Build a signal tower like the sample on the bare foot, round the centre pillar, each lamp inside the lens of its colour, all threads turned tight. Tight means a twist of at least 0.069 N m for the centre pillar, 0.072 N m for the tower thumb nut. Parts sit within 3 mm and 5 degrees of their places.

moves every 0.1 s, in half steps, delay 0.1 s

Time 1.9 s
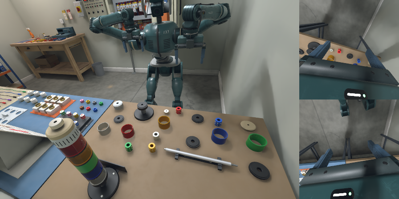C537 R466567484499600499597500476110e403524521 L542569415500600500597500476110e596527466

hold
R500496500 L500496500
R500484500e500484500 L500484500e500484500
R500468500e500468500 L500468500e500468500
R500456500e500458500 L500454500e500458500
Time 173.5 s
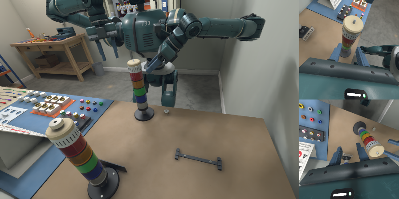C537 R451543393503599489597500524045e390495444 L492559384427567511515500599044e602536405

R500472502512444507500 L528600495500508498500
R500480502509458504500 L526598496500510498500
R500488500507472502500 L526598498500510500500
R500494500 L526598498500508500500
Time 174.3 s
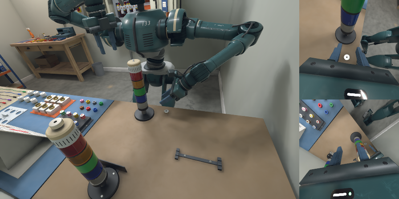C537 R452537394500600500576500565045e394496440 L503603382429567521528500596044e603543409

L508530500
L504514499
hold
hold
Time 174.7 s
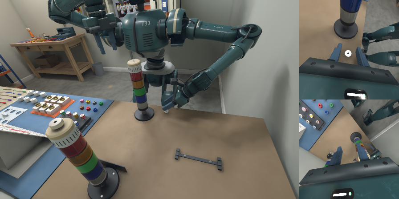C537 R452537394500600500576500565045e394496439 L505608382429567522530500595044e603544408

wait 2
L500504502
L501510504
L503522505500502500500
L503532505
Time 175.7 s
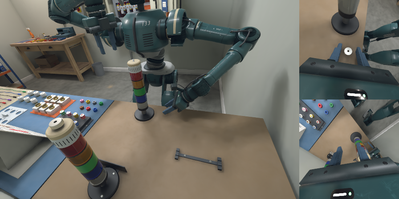C537 R452537394500600500576500565045e394496440 L505617383429567523530500595035e602548407

hold
hold
L500500500500500500488
hold
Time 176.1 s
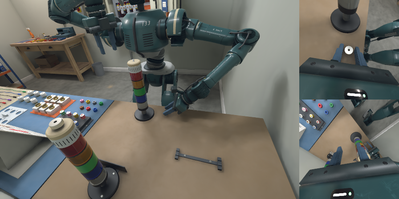C537 R452537394500600500576500565045e394496440 L505619383429567523530500595030e601548407

hold
hold
L500498500500500500495
L500488500
L500474500
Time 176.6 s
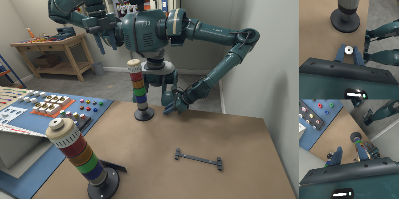C537 R452537394500600500576500565045e394496439 L505618383429567523530500595025e602548407

L498452500
L496430499500498500500
L489410498500496500500
L480400501500494500500
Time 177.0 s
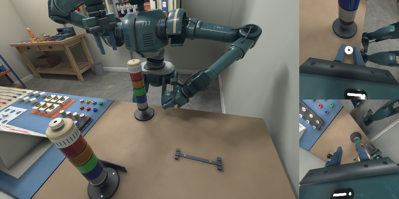C537 R452537394500600500576500565045e394496439 L504604383429567522529500596025e604543409

L474394502500492500500
L471394501500490502500
L469392501500488502500
L467392502500490502500
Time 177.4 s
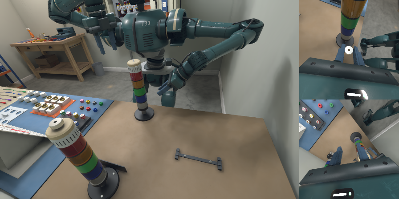C537 R452537394500600500576500565045e394496439 L499584384428567517523500597025e605540410

L467392502500490500500e489486480
L469394501500490500500e485484473
Re503496503 L470394503500490502500e480484470
L470396503502490501500e475486465
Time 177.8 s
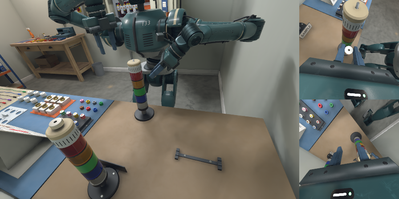C537 R452537394500600500576500565045e394496440 L492559384427567511515500599025e602536405

L473404500502490501500
L477418499500492500500
L484442502500494500500
L490464500
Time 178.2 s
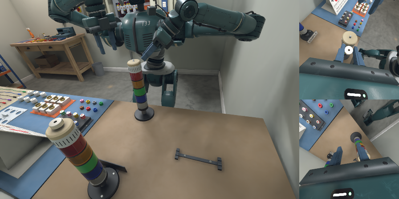C537 R452537394500600500576500565045e394496440 L487541384426567506509500600025e596533398

L496484499
hold
L500500500
hold
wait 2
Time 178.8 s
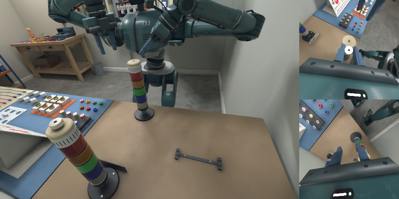C537 R452537394500600500576500565045e394496440 L487539384426567506508500600025e595532397

L488502501
L474502502
L455502502
L447504502
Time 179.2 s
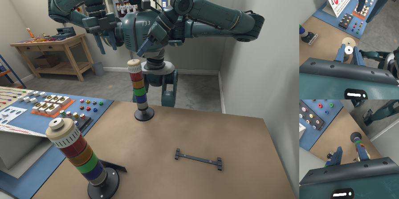C537 R452537394500600500576500565045e394496440 L482540385426567506508500600025e591532393

L457508502
L476512502
L492512502
L499510502
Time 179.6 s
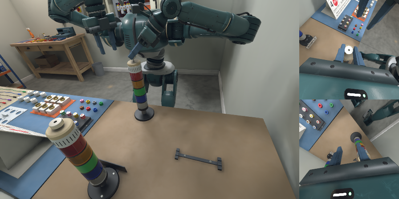C537 R452537394500600500576500565045e394496440 L475542385426567506508500600025e586533389

L500508500
L500508500500500500519
hold
L500504500
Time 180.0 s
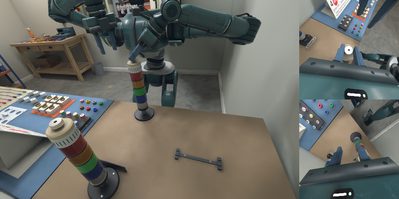C537 R452537394500600500576500565045e394496440 L475543385426567506508500600032e586533389

hold
R502500500 L502500500
R507500496 L508492500
R519500493 L518482500
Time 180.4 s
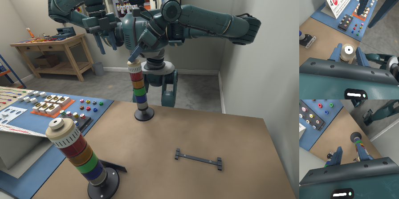C537 R452537394500600500576500565045e395496440 L476543385426567506508500600044e587533390

R536500485 L538468497
R553500479 L552466494500500502534
R570500473 L546508493501502504500
R579500469 L530562495501506506500
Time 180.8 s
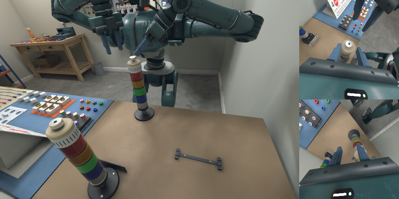C537 R460537390500600500576500565045e401495436 L484538384425566506508500600051e591532394

R573502470 L514596497500508508500
R560500475 L504606499500508510500
R541500482e545496489 L500610498502506510500e520518524
R524500490500498500500 L500610498502506508500
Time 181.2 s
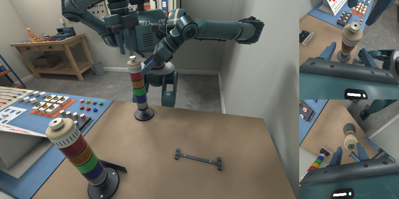C537 R476537384500600500576500565045e418496429 L486561384421560512514499599078e600538403

R511500495 L501610498500506508500
L501612498500506508500
L501610498502506508500
L500608498502508508500
